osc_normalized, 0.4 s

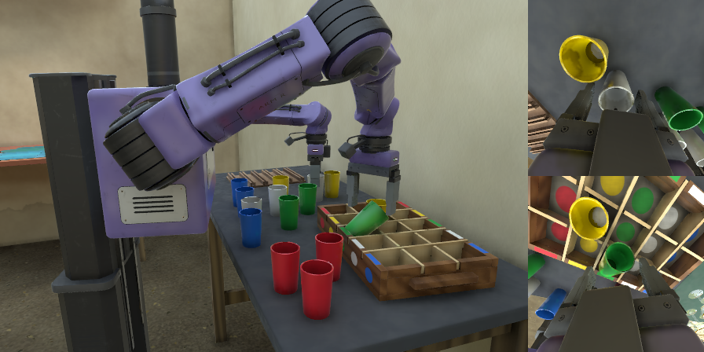R 477 9 117, -1 0 -100, 68 -73 0, 80. L 441 419 70, 0 0 -100, -26 -97 0, 74. Base. Camera 183 -761 384, 7 97 -24, 100 -8 -3

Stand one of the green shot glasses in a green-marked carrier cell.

[0.004, 0.011, 0.009, -0.030, 0.044, -0.416, -0.70, 0.000, 0.000, 0.000, 0.000, 0.000, 0.000, -0.58, 0.002, 0.000, 0.000]
